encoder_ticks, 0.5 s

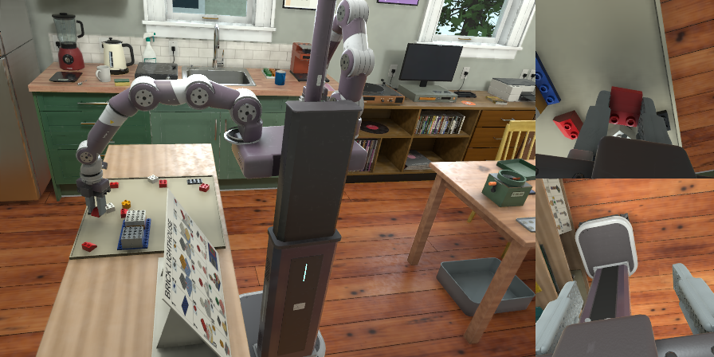R joints -4 -7 25 128 0 34 4, 303 -171 303, 0 0 -100, 0 -100 0, 94. L joints 87 71 9 63 0 36 63, 90 695 58, 0 1 -100, 51 86 1, 30. Torso joints 872. Base. Camera -1125 496 866, 82 -28 -50, -28 -96 8
2008,1972,2335,3502,2049,2432,2088,94,3034,2857,2150,2767,2050,2456,2760,30,872,0,0,2048

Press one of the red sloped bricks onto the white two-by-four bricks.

2007,1972,2334,3502,2049,2432,2089,94,3093,2611,2255,3046,2049,2323,2918,20,872,0,0,2048
